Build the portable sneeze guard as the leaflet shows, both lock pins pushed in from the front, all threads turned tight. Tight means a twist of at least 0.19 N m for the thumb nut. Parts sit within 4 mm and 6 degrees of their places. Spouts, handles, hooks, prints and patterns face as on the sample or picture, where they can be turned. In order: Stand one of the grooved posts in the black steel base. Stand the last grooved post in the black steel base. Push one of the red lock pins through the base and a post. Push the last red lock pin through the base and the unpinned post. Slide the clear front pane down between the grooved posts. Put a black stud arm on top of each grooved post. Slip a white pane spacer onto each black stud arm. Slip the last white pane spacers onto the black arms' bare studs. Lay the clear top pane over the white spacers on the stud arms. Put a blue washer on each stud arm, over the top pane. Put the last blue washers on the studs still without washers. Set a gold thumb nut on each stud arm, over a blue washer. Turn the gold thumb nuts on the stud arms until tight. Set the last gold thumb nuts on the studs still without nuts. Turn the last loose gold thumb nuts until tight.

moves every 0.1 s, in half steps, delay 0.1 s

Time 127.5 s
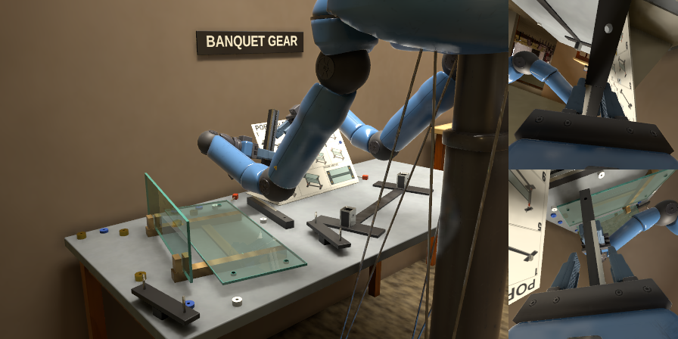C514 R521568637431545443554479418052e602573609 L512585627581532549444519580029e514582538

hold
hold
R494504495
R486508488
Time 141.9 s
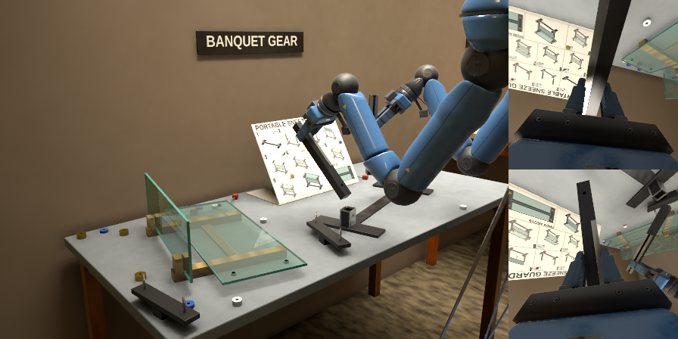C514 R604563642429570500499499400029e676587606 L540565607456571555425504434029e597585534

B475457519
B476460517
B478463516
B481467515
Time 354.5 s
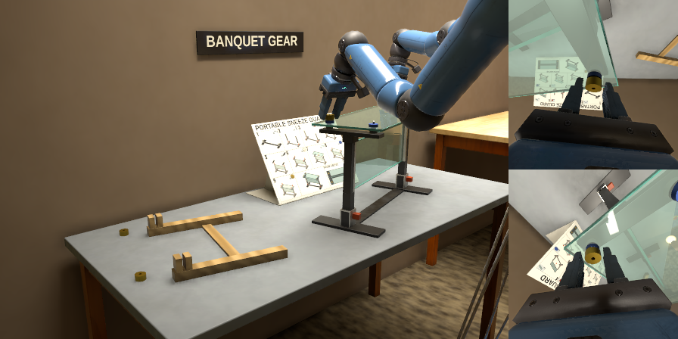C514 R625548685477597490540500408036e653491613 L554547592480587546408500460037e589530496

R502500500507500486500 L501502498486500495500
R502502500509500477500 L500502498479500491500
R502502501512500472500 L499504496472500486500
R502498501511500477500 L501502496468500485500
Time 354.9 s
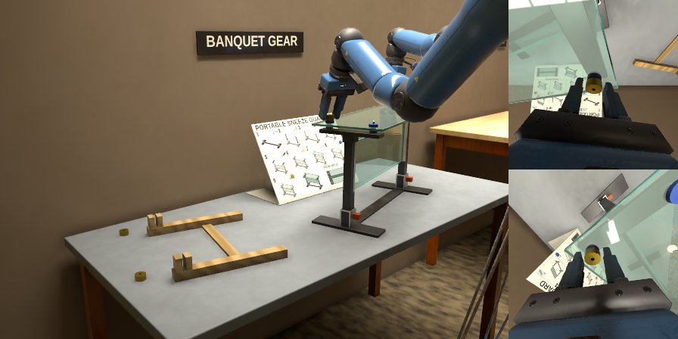C514 R625548685489599495540499408036e650494611 L554548591485593535408500460037e587526500

R502500500508500484500 L503502497468500487500
R502500501504500491500 L503500497470500487500
R502500500 L503498495470500487500
L503498495475500490500
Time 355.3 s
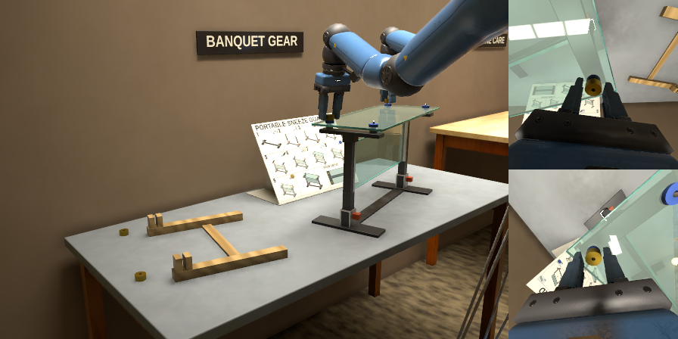C514 R626548686500600500540500408036e646497609 L555548591495599511408500460037e583512510

L501498498484500492500
L501498498491500496500
L500498498
hold
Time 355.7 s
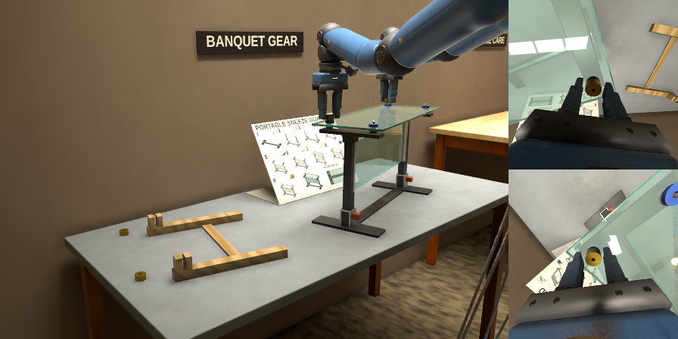C514 R626548686500600500540500408036e646497609 L555548590500600500408500460037e581501516

hold
R500498500500488500500 L500500500500454500500
R500500500500476500500 L500500500500408500500
R500500500500474500500 L500500500500392500500
R500500498500474500500 L501500498500392500500
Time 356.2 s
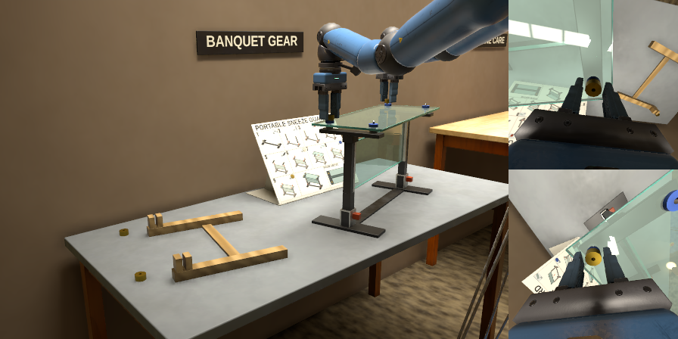C514 R626548686500600500546500411036e646497609 L555548590500600500420500439037e581501516

R500498498500474500500 L501498498500392500500
R502498500500474500500 L500498500500390500500
R502498500500474500500 L500498500500390502500
R500500500500472500500 L500500500500392502500
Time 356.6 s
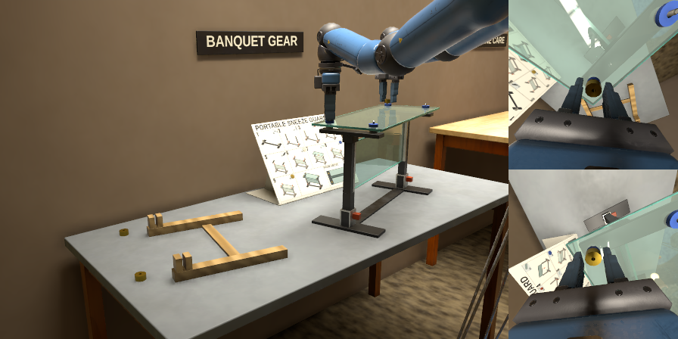C514 R626548686500600500565500424036e646497609 L555548590500600500501500400037e581501516

R500500500500472500500 L500500500502392500500
R500498500500476500486 L500498500502396500485
R500498498500482500500 L500500498500424500500
L501500498500458500500
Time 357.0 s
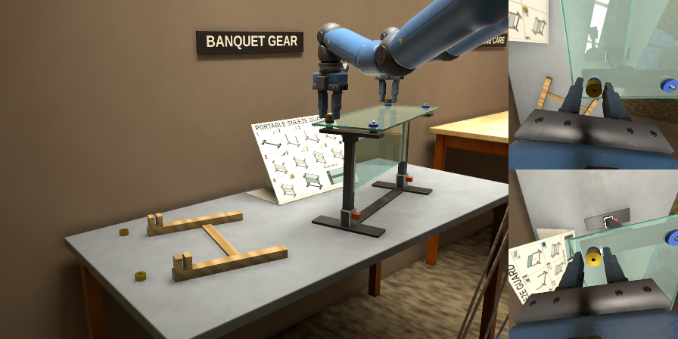C514 R626548686500600499578500437036e646497609 L555548590500600500567500426037e581502515

R500500500500510500500 L502498500500494500500
R500500500500530500500 L500498500500526500500
R502500500502562500500 L500498500500562500500
R502500500502590500495 L500498500500592500494
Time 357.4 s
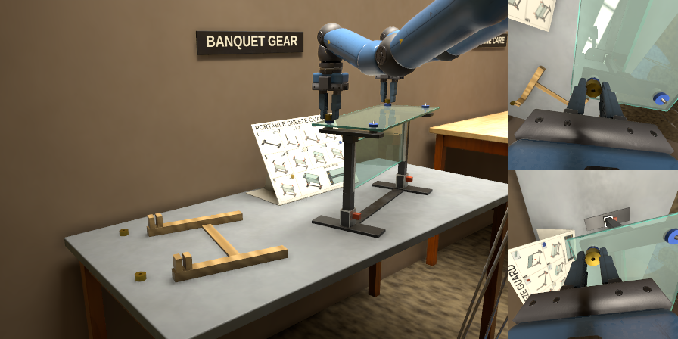C514 R626548686500600499575500433025e646497609 L555548590500600500579500439027e581502515

R500500500500604500500 L500498500500604500500
R500500500500606500500 L500498500500606500500
R500500500500606500500 L500498500500606500500
R502500500500606500500 L500498500500606500500
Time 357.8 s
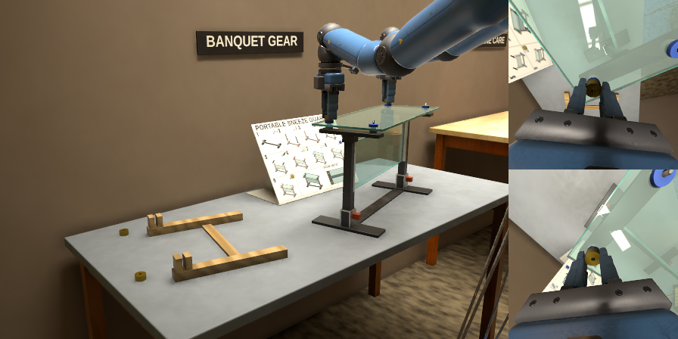C514 R626548686500600500510500400025e646497609 L555548590500600500517500401027e581502515

R501500498502608500500 L500498500500606500500
R500500498500608500500 L500498500500606500500
R500500498500606500500 L500498500500608500500
R502500500500606500500 L500498500500608500500
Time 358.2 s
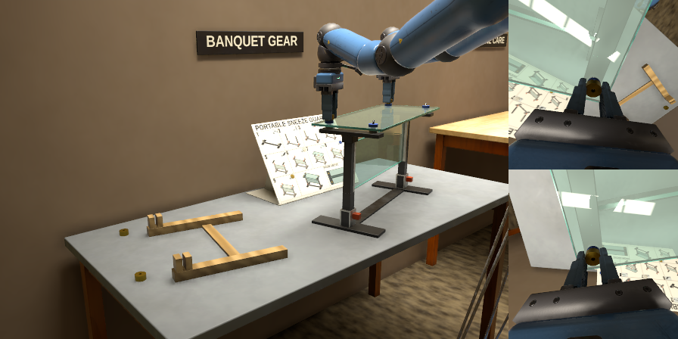C514 R626548686500600500434500425025e646497609 L555548590500600500440500420027e581502515

R500500500500606500500 L500498498500606502500
R500500498500608500500 L500498498500606502500
R501500498500608500500 L500500500500606500500
R500500498500606500500 L500500500500606500500
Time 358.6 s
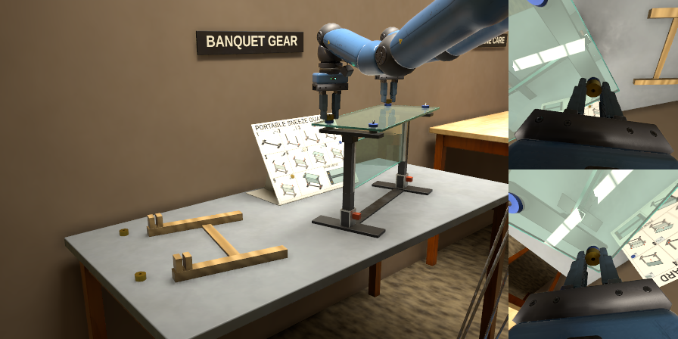C514 R626548686500600500401500486025e646497609 L555548590500600500402500479027e581502515

R500500498500606500500 L500498500500608502500
R500500498500606500500 L500498500500608502500
R500500500500606500500 L500500500500606500500
R500500500500608500500 L500500500500606500500
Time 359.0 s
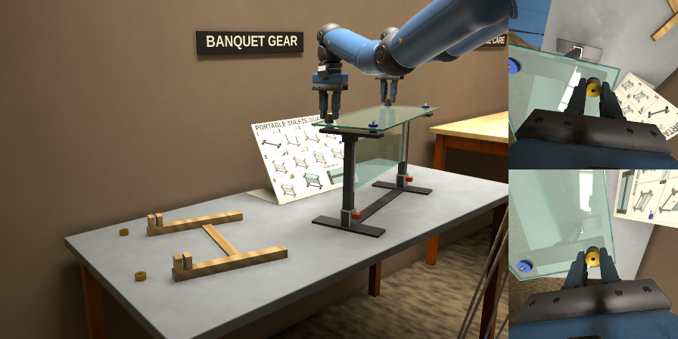C514 R626548686500600500422500562025e646497609 L555548590500600500418500557027e581501516

R500500500500608500500 L500498498500606502500
R500500500500606500500 L500500498502606501500
R500500500500606500500 L500500500500608500500
R500500498500606500500 L500500500500608500500
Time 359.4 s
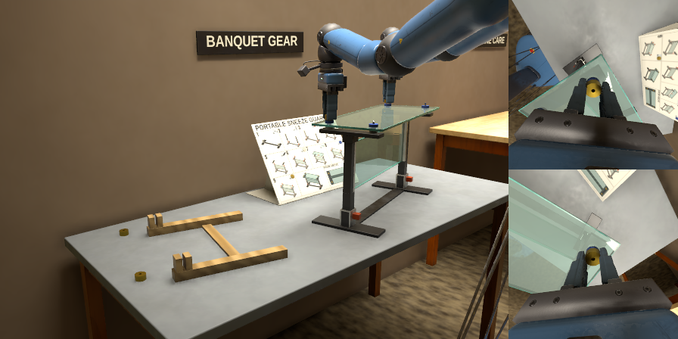C514 R626548686500600500492500600025e646497609 L555548590500600500484500599027e581502515

R500500498500606500500 L500500500502606500500
R500500500500602500511 L500500500502600500510
R500500500500576500500 L500500500500574502500
R500500500502544500500 L500498500500544502500
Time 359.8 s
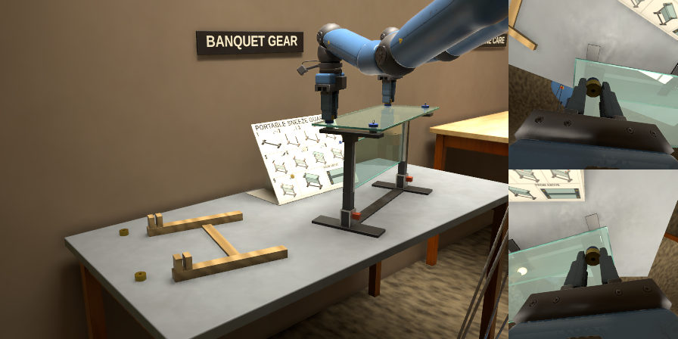C514 R626548686500600499573500569025e646497609 L555548590500600500567500574027e581502516

R500500500500520500500 L500500500500520500500
L500500500
hold
L500498500502500500500
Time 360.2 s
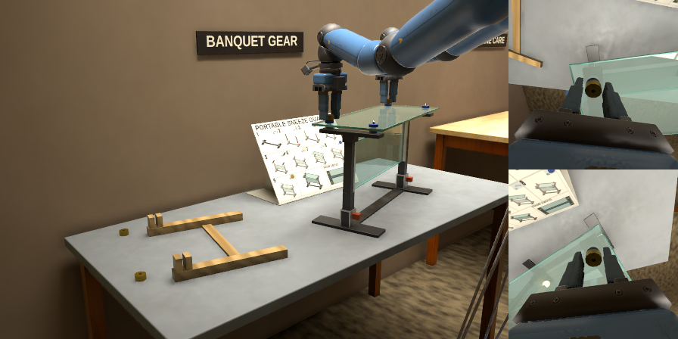C514 R626548686500600499586500552036e646497609 L555549590500600500581500558037e581502516

hold
L500500498500500500500
hold
hold
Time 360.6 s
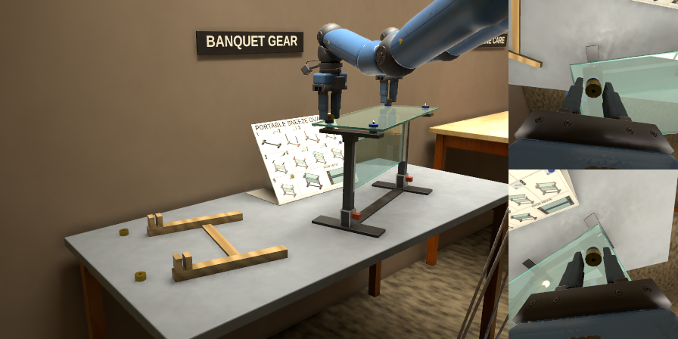C514 R626548686500600499585500552036e646497609 L555548590500600500581500558037e581502515

hold
R500498498500458500500 L502498500500458500500
R500498498500414500500 L502498500500414500500
R500500500500400500500 L500500500500400500500
R500500500500400500500 L500500500500400500500
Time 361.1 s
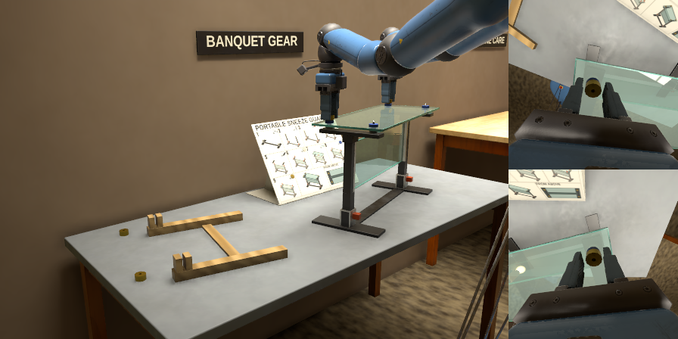C514 R626548686500600500557500582036e646497609 L555548590500600500551500586037e581502515

R500498500500400500500 L500498500500400500500
R500500500500400500500 L500498498500400500500
R501500498500400500500 L500500498500400500500
R501500498500398500500 L502500500500398500500
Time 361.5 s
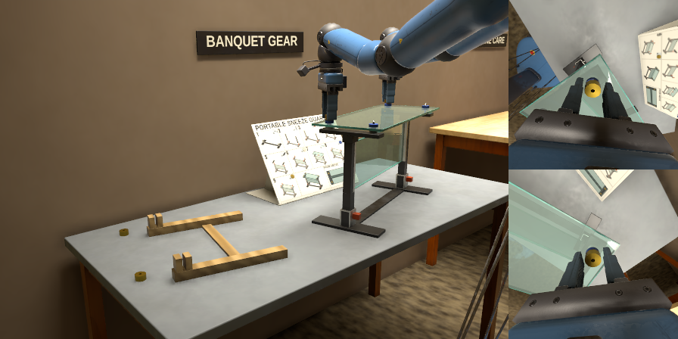C514 R626548686500600500484500599036e646497609 L555548590500600500477500597037e581502516

R500498500500398500500 L502500500500398500500
R500498500498400500500 L500498500500400500500
R500500500498400500500 L500500498500400500500
R502500500500400500500 L500500498500400500500
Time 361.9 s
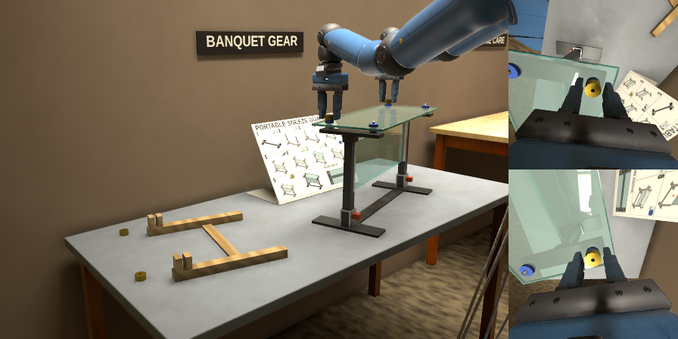C514 R626548686500600499420500560036e646497609 L555548590500600500416500554037e581502516

R500498498500400500500 L500500500500400500500
R500498498500400500500 L500498500500400500500
R500498500500400500500 L502498500500398500500
R502500500500400500500 L502498500500398500500
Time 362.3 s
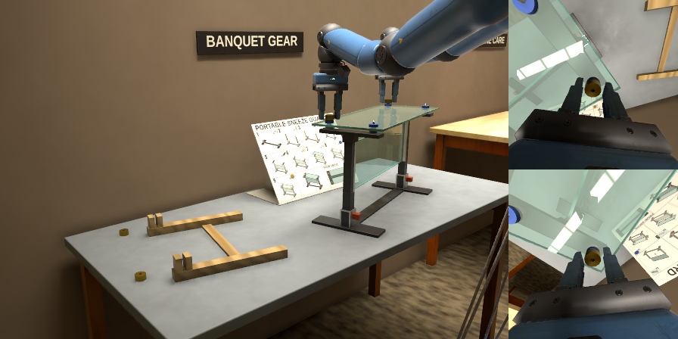C514 R626548686500600500400500497036e646497609 L555548590500600500401500490037e581502516

R500500500500398500500 L500500500500400500500
R500500498500398500500 L500500498502400500500
R500498498500400500500 L500498498502400500500
R500498498500400498500 L500500498500400500500
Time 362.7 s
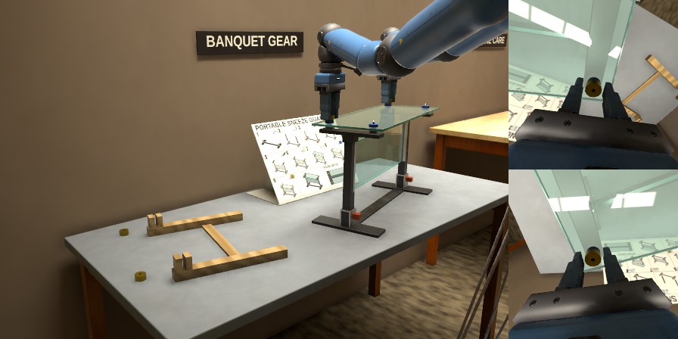C514 R626548686500600500438500422036e646497609 L555548590500600501444500417037e581502515

R500498500500400500500 L500500500500398500500
R500500500500398500500 L500500500500398500500
R502500500500398500500 L500498500500400500500
R500500500500400500500 L502498500500400500500
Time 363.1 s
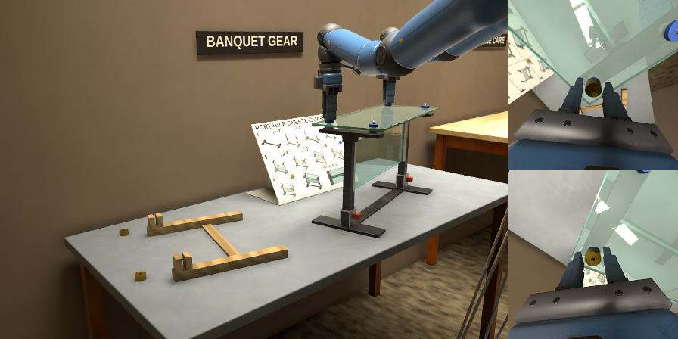C514 R626548686500600500510500400036e646497609 L555549590500600500517500401037e581502515

R500498500500400500500 L502498500500400500500
R500498500500404500486 L500500500500404500485
R500498500500430500500 L500500500502428500500
R501498498500460500500 L500500498502460500500
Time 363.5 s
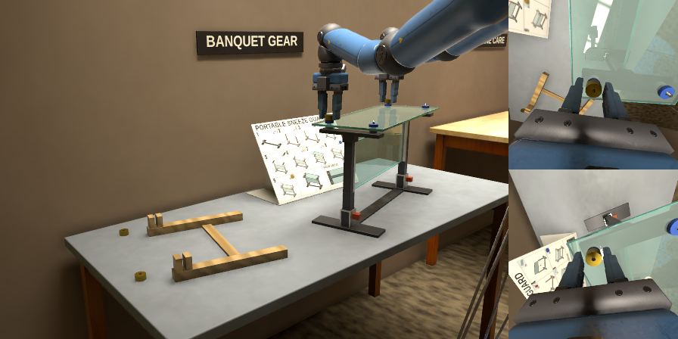C514 R626548686500600500573500432036e646497609 L555548590500600500578500438036e581501516

R501498498500492500500 L500500498500494500500
R500500500500524500500 L500500500500524500500
R500500500500562500500 L500500500500562500500
R500500500500592500494 L500500498500592500494
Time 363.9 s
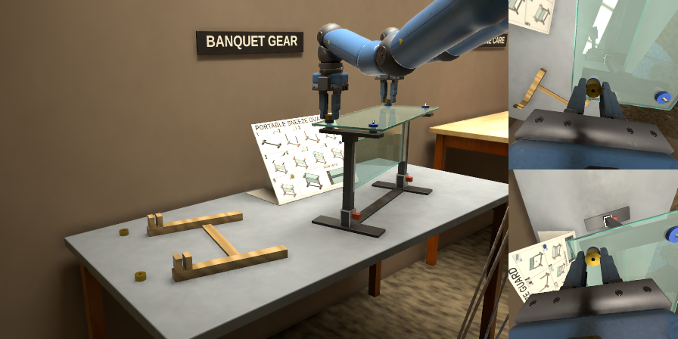C514 R626548686500600499570499429027e646497609 L555548590500600500575500434027e581502515

R500500500502604500500 L500500500500604500500
R500500500502606500500 L500500500500606500500
R500500500500608500500 L500500500500606500500
R500500500500608500500 L500500498500606502500
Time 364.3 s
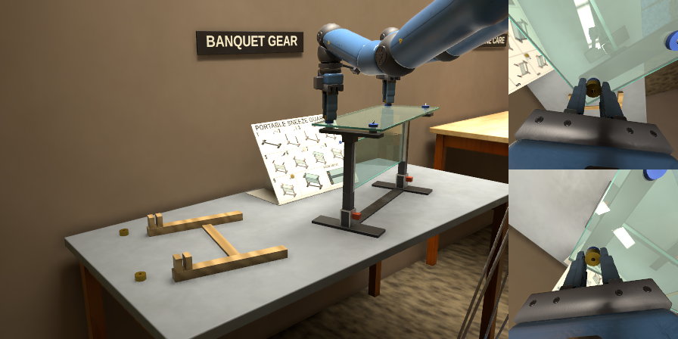C514 R626548686501600500510500400026e646497609 L555548590500600500517500401027e581502515

R500500498502606500500 L500500500500608502500
R500500498502606500500 L500500500500608500500
R500500500500606500500 L500500500500606500500
R500500500500606500500 L500500500500606502500
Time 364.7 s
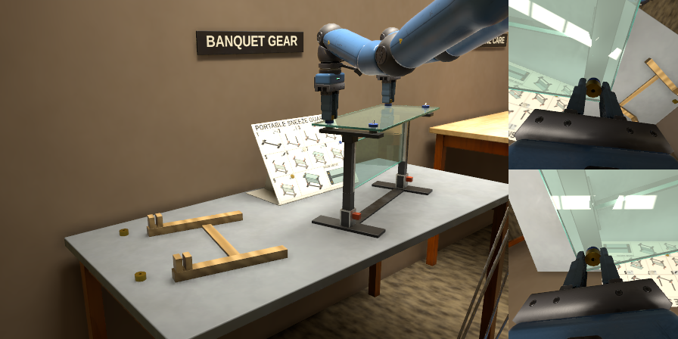C514 R626548686501600500434500425026e646497609 L555549590500600500440500420027e581502515

R500500500500608500500 L500500500500606502500
R501500498500608500500 L500500500500606502500
R501500498502606500500 L500500500500608502500
R500500500500606500500 L500500500500608500500
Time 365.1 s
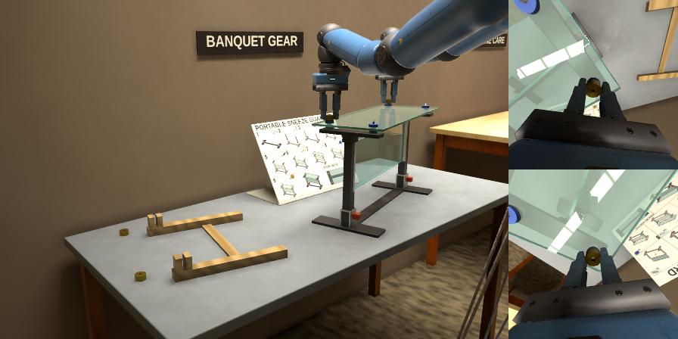C514 R626548686500600500400500507026e646497609 L555549590500600500400500499027e581502515

R500500500500606500500 L500500500500606500500
R500500500500606500500 L500500500500606502500
R500500500500606500500 L500500500500606502500
R500500498500608500500 L500500500500606502500
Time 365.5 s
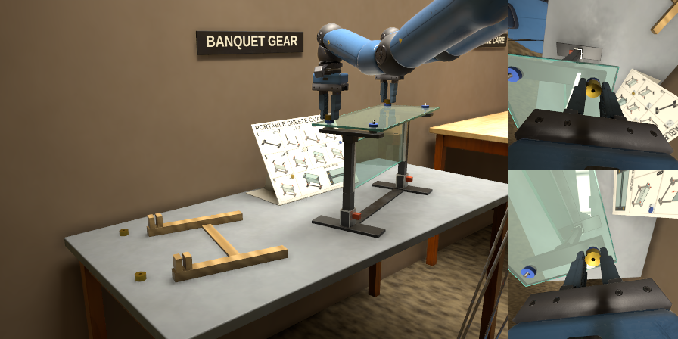C514 R626548686500600500429500570026e646497609 L555549590500600500424500565027e581502516

R500500498500608500500 L500500500500606502500
R500500500500606500500 L500500500500606500500
R500500500500606500500 L500500500502608500500
R500500500500608500500 L500500500502608500500
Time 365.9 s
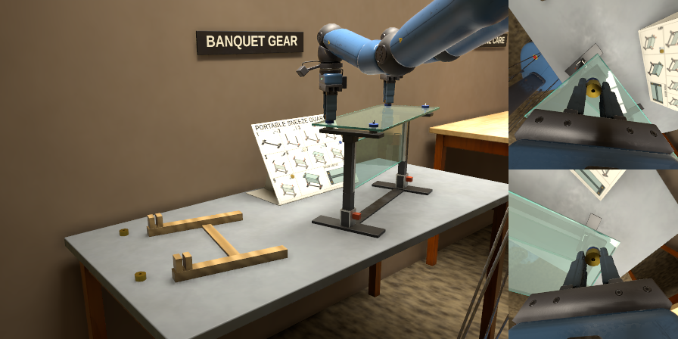C514 R626549686500600500502500600026e646497609 L555549590500600500494500600027e581501516

R500500500500606500500 L500500500500606502500
R500500500500600500510 L500500500500602502510
R500500500500576500500 L500500500500576500509
R500500498500546500500 L500500500502544500500
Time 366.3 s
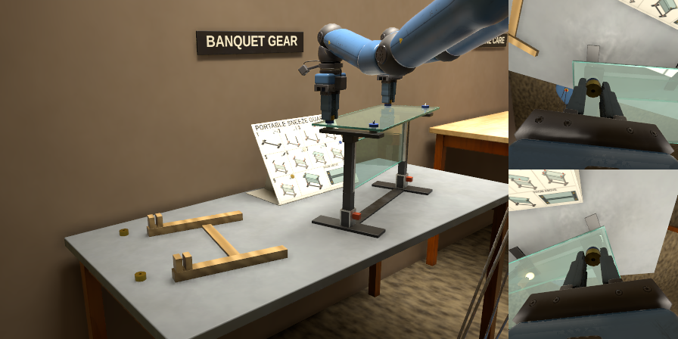C514 R626549686500600500578500563026e646497609 L555549590500600500573500568027e581502516

R500500498500520500500 L500500500502520500500
hold
hold
L500498498
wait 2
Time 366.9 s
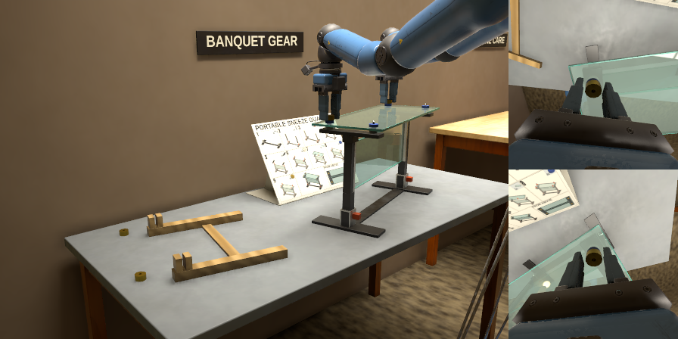C514 R626549686500600500586500552036e646497609 L555549590500600500582500558036e581502515

L500500500
hold
R500498500500494500500 L500498500500492500500
R500498500500458500500 L500498500500458500500
R500500500500420500500 L500500500500420500500
R500500500500402500500 L502500500500402500500
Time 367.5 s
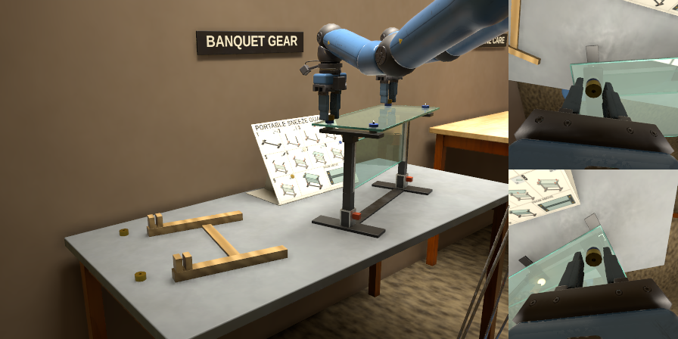C514 R626549686500600500578500563036e646497609 L555549590500600500573500569036e581502515

R500498500500398500500 L501500498500400500500
R500498500500400500500 L500500498500400500500
R501498498500400500500 L500498500500398500500
R501498498500400500500 L500498500500398500500
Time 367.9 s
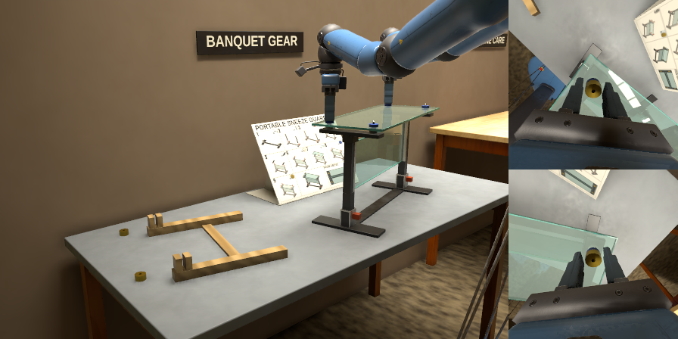C514 R626549686500600500513500599036e646497609 L555549590500600501506499600036e581502515

R500500500500400500500 L500500500500400500500
R500500500500398500500 L500500498500400500500
R500500500500398500500 L500498500500400500500
R500500498500400498500 L502498500500400500500
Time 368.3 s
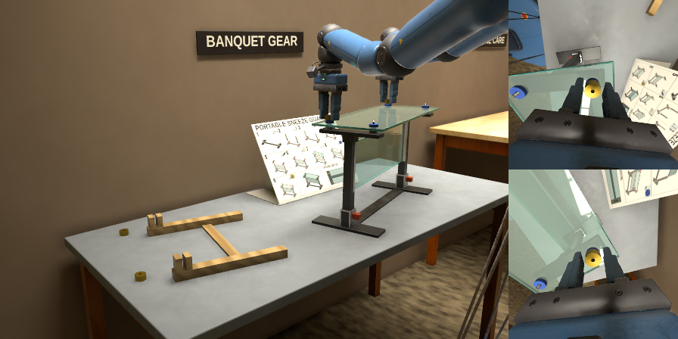C514 R626549686500600500441500580036e646498609 L555549590500600500435499576036e581502515

R501498498500400498500 L502500500500400500500
R502498500498398500500 L500500498500398498500
R500500500498400500500 L500498498500398498500
R500500500500400500500 L500498500500400500500
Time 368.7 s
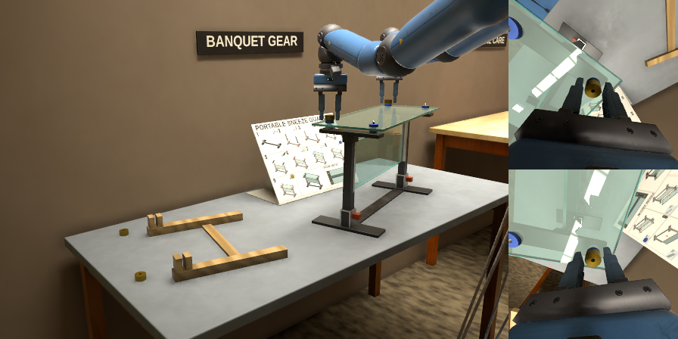C514 R626549686500600500401500516036e646497609 L555549590500600500400500509036e581502515

R500498500500398500500 L500500500500400500500
R500498500500398500500 L500500500500398500500
R500498498500400500500 L500500500500398500500
R500500498500400500500 L502498500500400500500
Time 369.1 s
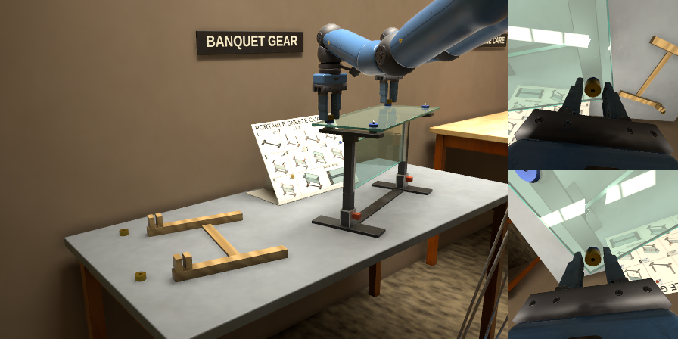C514 R626549686500600500413500451036e646497609 L555549590500600500417500445036e581502516

R500500500500400500500 L501498498500400500500
R502500500500400500500 L500500498500400500500
R502498500500398500500 L500500500500400500500
R500498498500398498500 L500498500500398500500
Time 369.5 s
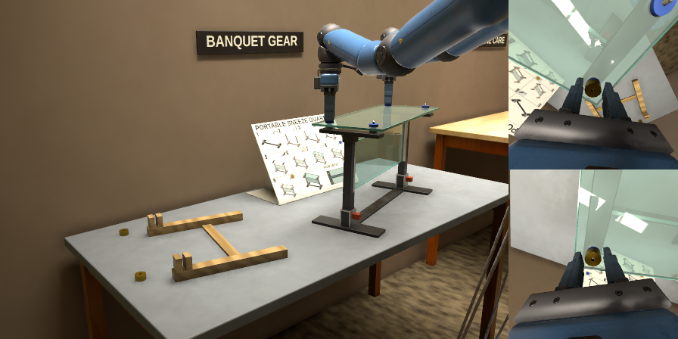C514 R626549686500600500480500402036e646497609 L555549590500600500488500401036e581502516

R500500498500400498500 L500498500500398500500
R500500500500400500500 L500500500500400500500
R500498500500404500485 L500500498500404500486
R500498500500428500500 L501500498500428500500
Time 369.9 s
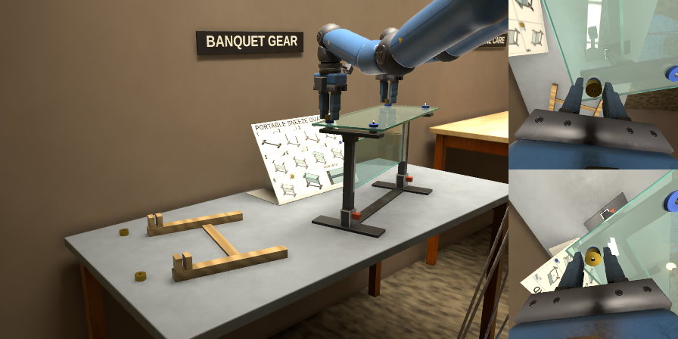C514 R626549686501600500546500411036e646497609 L555549590500600500553500415036e581501516

R500500500500460500500 L502500500500460500500
R502500500500494500500 L500498500500494502500
R502498500500524500500 L500498500500524502500
R500498500500562500500 L500500500500562500500
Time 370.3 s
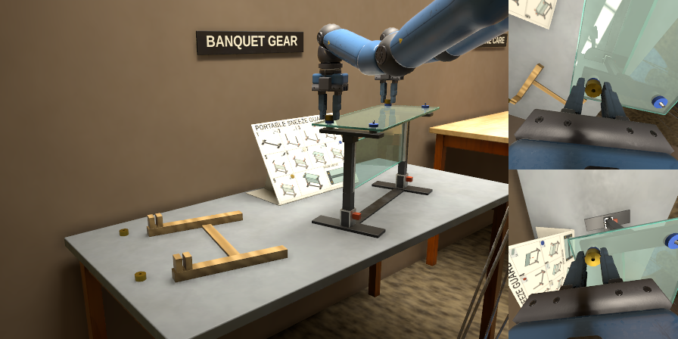C514 R626549686500600500579500439027e646497609 L555549590500600500583500445026e581502515

R500498500500592500494 L500500500500592500500
R500498498500604500500 L500500500500604500496
R500500498500606500500 L500500500500606500500
R500500500500606500500 L500500498500606500500
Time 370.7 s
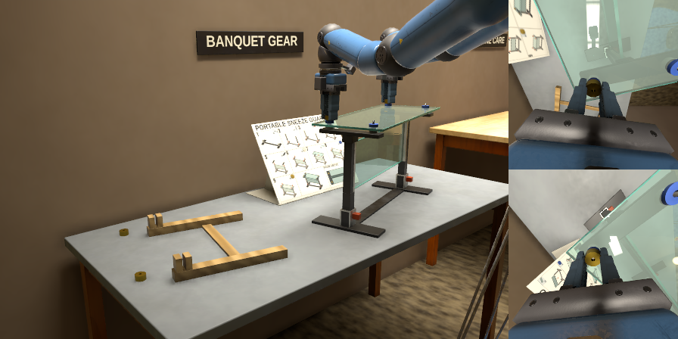C514 R626549686500600500539500408026e646497609 L555549590500600500546500411025e581502515

R500500500500608500500 L500500498500608500500
R500500500502608500500 L500500500500608500500
R500500498502606500500 L500500500498606500500
R500500498500606502500 L500500498500606500500
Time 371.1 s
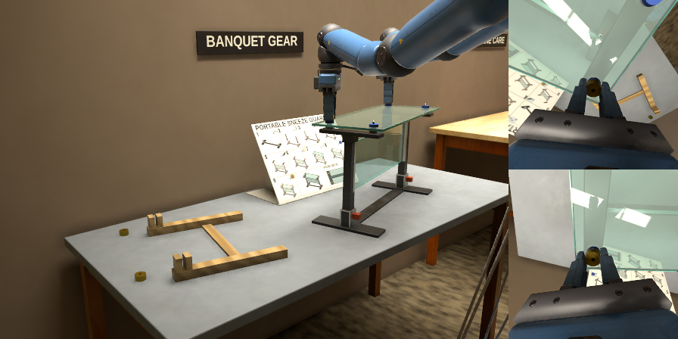C514 R626549686501600500450500413026e646497609 L555549590500600501457501410025e581502515

R500500500500606502500 L500500498500606500500
R502500500500608500500 L500500498499608502500
R500500500502608500500 L500500500500608502500
R500500500502606500500 L500500500500606500500
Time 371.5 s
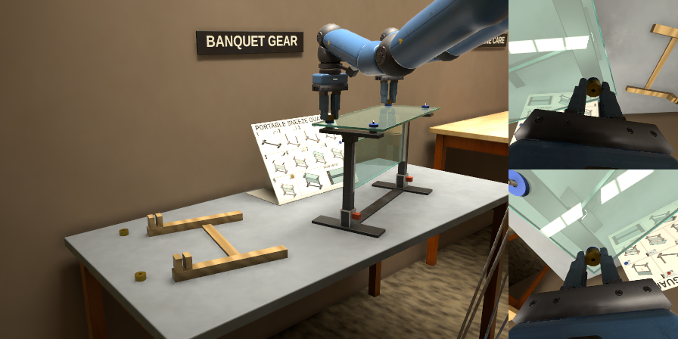C514 R626549686500600499403500476026e646497609 L555549590500600500405500469025e581502515

R500500498500606500500 L500500498500606502500
R500500498500606500500 L500500498500606502500
R500500500500606500500 L500500500500606502500
R500500500500606500500 L500500500500606502500
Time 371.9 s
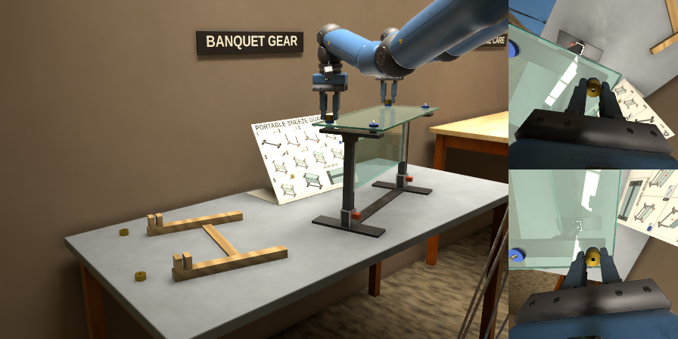C514 R626549686500600500416500554026e646497609 L555549590501600500412500548025e581502515

R500500500502608500500 L500500500500608502500
R500500498502608500500 L498500500500608502500
R500500498500606500500 L498500500500606502500
R500500500500606500500 L500500500500606500500
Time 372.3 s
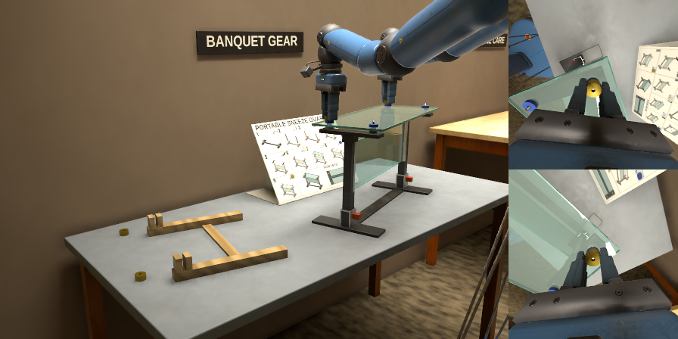C514 R626549686500600500482500598026e646498609 L555549590500600500475500597025e581502516

R500500500500606500500 L500500500500606500500
R500500500500606500500 L500500500502606500500
R500500500500602500510 L500500500502602500511
R500500500500576500500 L500500500500576500500
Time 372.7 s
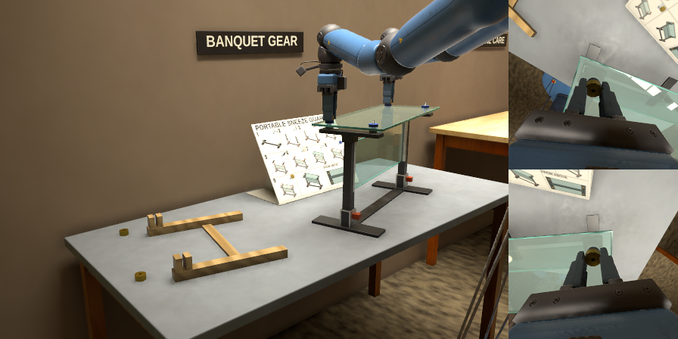C514 R626549686500600500559500581026e646497609 L555549590500600500553500585025e581502516

R500500500500544500500 L500500500500544502500
R500498500500520500500 L500500500502520500500
L500500500500506500500
hold
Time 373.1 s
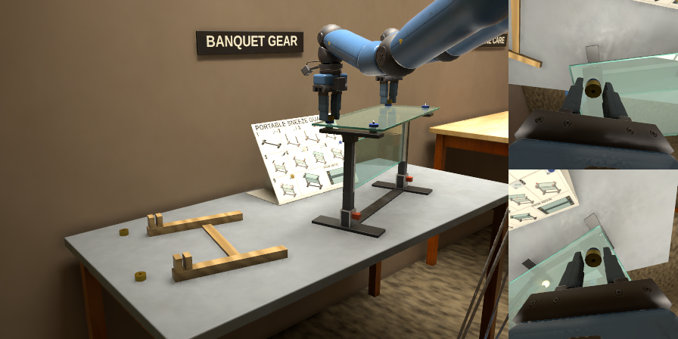C514 R626549686500600499585500552036e646497609 L555549590500600500581500559036e581502515

hold
hold
hold
R500500500500458500500 L500500498500458500500
R500500500500414500500 L500498498500414500500
